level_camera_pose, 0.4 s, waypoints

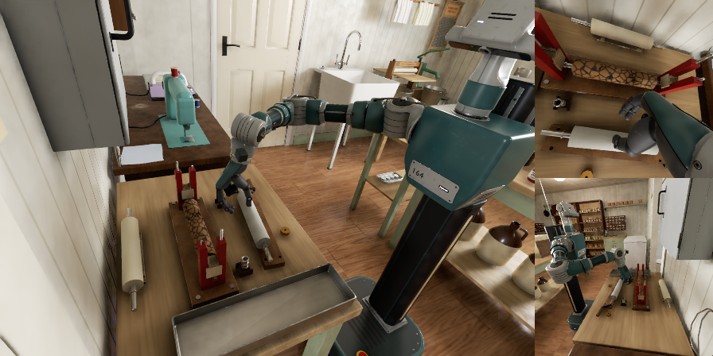R -28 491 598, 44 89 -12, -90 44 -2, 38, tips 15 22 124, 24 74 125, 6 74 125, -10 40 66, -21 40 59. Base. Camera 1339, 6 55 84, 99 -10 0
R493623399544589488410544498038t500500500i500500500m500500500r500500500l500500500 B500500500

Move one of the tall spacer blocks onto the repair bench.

R493616384508598483409514539041t500497500r500500499
